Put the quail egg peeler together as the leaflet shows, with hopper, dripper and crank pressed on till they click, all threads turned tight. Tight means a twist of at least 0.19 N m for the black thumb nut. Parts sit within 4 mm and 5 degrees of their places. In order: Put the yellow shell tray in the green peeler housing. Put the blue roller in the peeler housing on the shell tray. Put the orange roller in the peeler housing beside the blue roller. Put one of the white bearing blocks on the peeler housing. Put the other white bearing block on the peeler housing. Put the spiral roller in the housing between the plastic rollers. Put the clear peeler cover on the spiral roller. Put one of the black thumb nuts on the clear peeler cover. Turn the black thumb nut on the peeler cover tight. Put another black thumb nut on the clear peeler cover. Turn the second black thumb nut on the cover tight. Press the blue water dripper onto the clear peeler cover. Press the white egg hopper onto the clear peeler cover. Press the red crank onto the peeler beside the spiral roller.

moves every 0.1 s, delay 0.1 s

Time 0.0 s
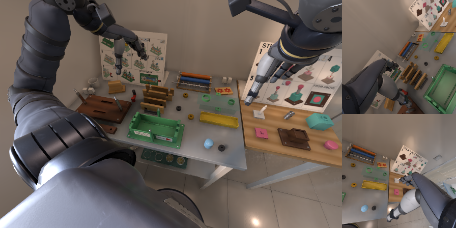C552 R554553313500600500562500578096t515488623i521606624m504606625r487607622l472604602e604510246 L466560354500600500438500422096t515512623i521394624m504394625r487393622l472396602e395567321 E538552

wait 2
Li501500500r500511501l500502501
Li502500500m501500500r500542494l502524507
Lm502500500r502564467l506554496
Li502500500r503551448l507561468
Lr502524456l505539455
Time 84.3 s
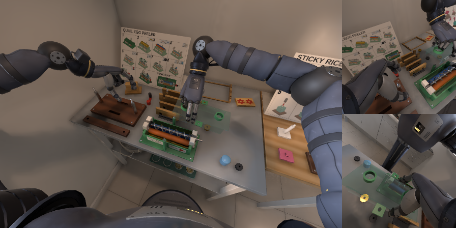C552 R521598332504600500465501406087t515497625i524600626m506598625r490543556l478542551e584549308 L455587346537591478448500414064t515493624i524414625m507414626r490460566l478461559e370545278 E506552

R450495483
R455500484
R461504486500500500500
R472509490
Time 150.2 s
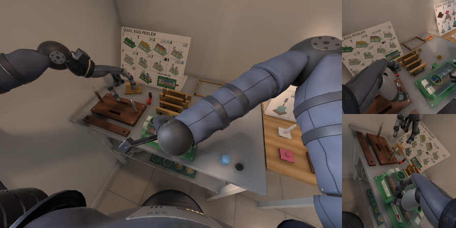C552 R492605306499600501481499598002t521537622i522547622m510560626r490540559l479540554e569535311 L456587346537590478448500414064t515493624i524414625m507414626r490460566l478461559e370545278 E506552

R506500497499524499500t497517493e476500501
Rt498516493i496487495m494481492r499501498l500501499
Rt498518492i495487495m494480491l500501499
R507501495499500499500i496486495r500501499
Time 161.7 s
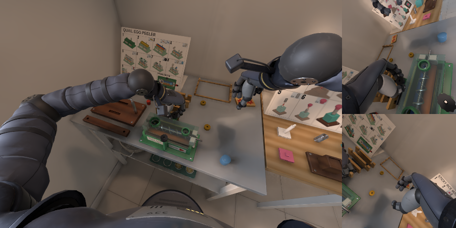C552 R555575323501600499519501598036t515521624i524573625m507572625r490540566l479539559e626531270 L504606332499600501407500463018t516471624i524438625m506437625r490457556l478458551e404573312 E506552

L500501500499548499500
L500501500499549499500
L500501500499550499500
L500501500500551500500
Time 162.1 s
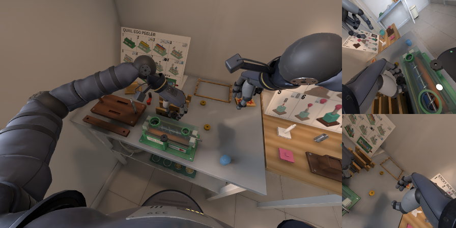C552 R555575323501600499519501598036t515521624i524573625m507572625r490540566l479539559e626531270 L504606332500600500406500533019t516471624i524438625m506437625r490457556l478458551e408572315 E506552

L500501500500551500500
L500501500499551500500
L500501500499551500500e544489514
L500501500500551500500e540474514
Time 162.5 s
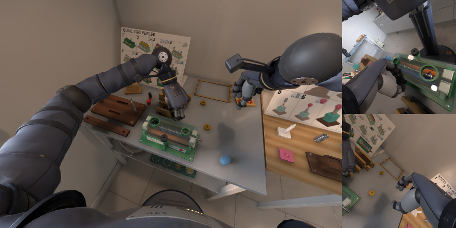C552 R555575323501600499519501598036t515521624i524573625m507572625r490540566l479539559e626531270 L503606332500600500453500588019t516472624i524438625m506437625r490457556l478458551e424572321 E506552

L501501499500551500500e537458513
L501501500500551501500t499486496m500505499e536452509
L500501500500550501500e536453506
L500501500499534501500e526466501
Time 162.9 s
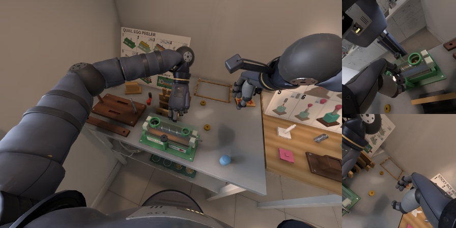C552 R555575323501600499519501598036t515521624i524573625m507572625r490540566l479539559e626531270 L504606332500600500525500597019t517471624i524438625m506437625r490457556l478458551e440557326 E506552

L500501500499514500500
hold
L500501500500501500500
Lt499488497i499507498
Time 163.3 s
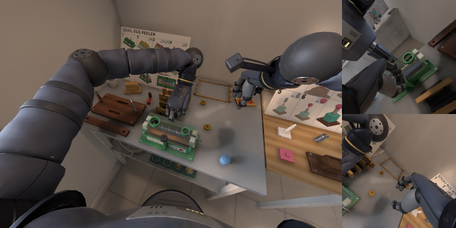C552 R555575323501600499519501598036t515521624i524573625m507572625r490540566l479539559e626530270 L503605332500600499545500589019t516471624i524438625m506437625r490457556l478458551e446548326 E506552

Lt500495499i500503499m500502499
Lt500501500i500499500m500499500e502495500
Lt500502500i500498500m500498500
L500501500500499500500t500503500i499497500m500497500e502493500
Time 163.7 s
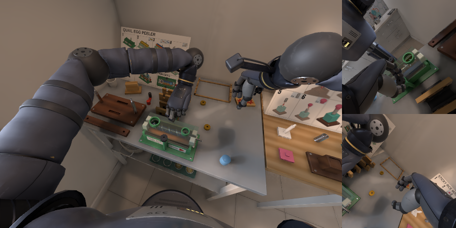C552 R555575323501600499519501598036t515521624i524573625m507572625r490540566l479539559e626531270 L503606332500600500546500589021t516473624i524437625m506436625r490457556l478458551e447547326 E506552

L501500500500482500500t500504500i500496500m500496500e491496500
L500499500500461500500t500505500i500495500m500494500r500502504l500501503
L499500500500449500500t499502500i500495500r500501503
L498500500500446499500r500502507l501502506
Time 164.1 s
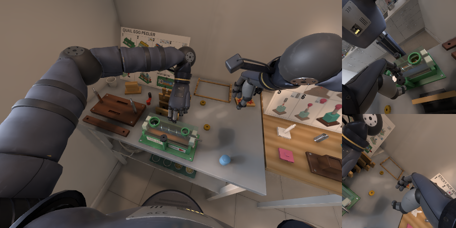C552 R555575323501600499519501598036t515521624i524573625m507572625r490540566l479539559e626531270 L503606332499600500510500600031t516477624i524432625m506431625r490458558l478459552e442546326 E506552

L499499500500446499500r500500504e451499492
L500499499500446499500r500500504l500500503
L501499499500446500500r500500502l500500502e451492485
L500500500500446499500r500500502l500500502
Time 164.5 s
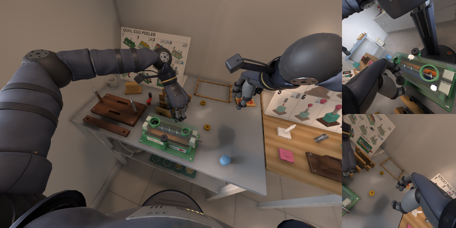C552 R555575323501600499519501598036t515521624i524573625m507572625r490540566l479539559e626531270 L504606332499600500435500576033t515477624i524429625m506429625r490458563l478460557e422547323 E506552

L500499500500450499500e466480484
L500499499500456499500r500501501
L500499499501460500500r500501501
L500499499501466500500e494466490
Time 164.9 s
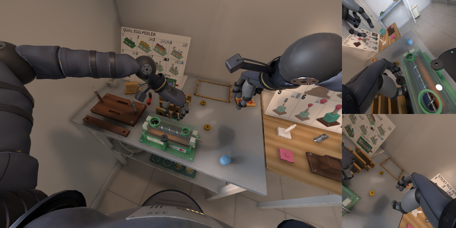C552 R555575323501600499519501598036t515521624i524573625m507572625r490540566l479539559e626531270 L504606332500600500401500515033t515477624i524429625m506429625r490459565l478461559e408539317 E506552

L501499499500472499500r500500501
L500500499500474499500r500500501
L499500499500473500500e504485497
L500500499500471500500e498511502
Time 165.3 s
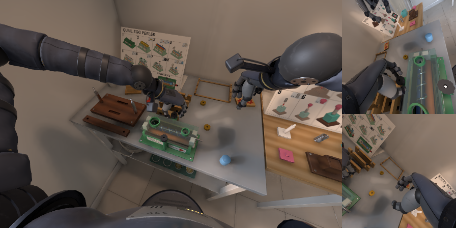C552 R555575323501600499519501598036t515521624i524573625m507572625r490540566l479539559e626531270 L503606332500600500404500473033t515477624i524429625m506429625r490460566l478461559e408526313 E506552

L501500500500468500500e495527506
L500499502500467500500
L500499502500461500500
L501500500501454500500
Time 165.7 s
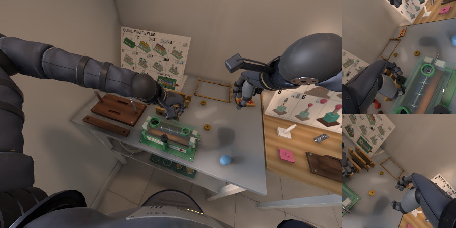C552 R555575323501600499519501598036t515521624i524573625m507572625r490540566l479539559e627531270 L504606332500600499427499432033t515477624i524429625m506429625r490460566l478461559e408532315 E506552

L501500499501449500500
L501500500500447500500e549503517
L501500501500446501500
L500501500500445501500e556504511
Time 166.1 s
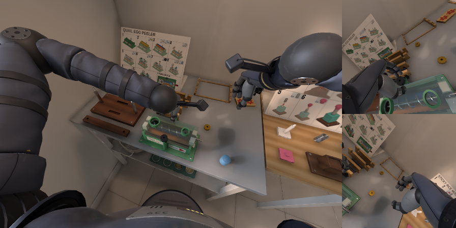C552 R555575323501600499519501598036t515521624i524573625m507572625r490540566l479539559e626531270 L504606332501600500494500400033t515477624i524429625m506429625r490460566l478461559e422535321 E506552

L500501499499445501500e552497506
L500500499499446501500e547494502
L500500499499446502500e543488498
L500501499499446501500t500499500m500501500e540482494
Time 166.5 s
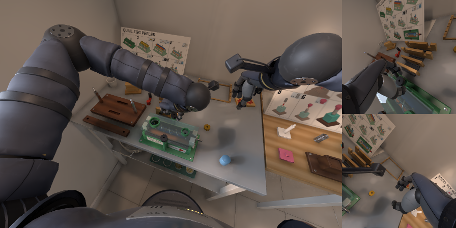C552 R555575323501600499519501598036t515521624i524573625m507572625r490540566l479539559e626531270 L504606332501600500568500427033t515477624i524429625m506429625r490460566l478461559e443535325 E506552

L500499500500459501500t500495500i500504500m500505500e527485494
L500499500500481501500
Lt500496500i500504500m500506500
Lt500496500i500504500m500506500
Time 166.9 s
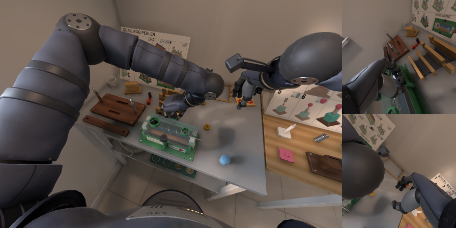C552 R555575323501600499519501598036t515521624i524573625m507572625r490540566l479539559e626530270 L503606332499600500594501465025t515473624i524432625m506433626r490460566l478461559e454529323 E506552

Lt500501500i500504500m500506500
Li500504500m500501500
L500500500500514499500i500504500
L500500500500535499500t500499500i500501500m500502499
